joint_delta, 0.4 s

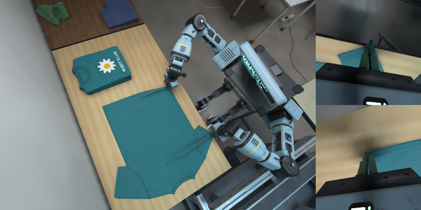R joints -7 132 37 105 116 -69 45, 518 -326 31, 0 0 -100, 11 99 0, 5. L joints 143 34 -99 114 103 -84 72, 463 121 31, 0 0 -100, 11 99 0, 5. Torso joints 247. Base. Camera 952 -28 1005, -28 -21 -94, -83 55 12

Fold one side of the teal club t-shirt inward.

R539473487561491492530502 L522516496558514508538502 T499
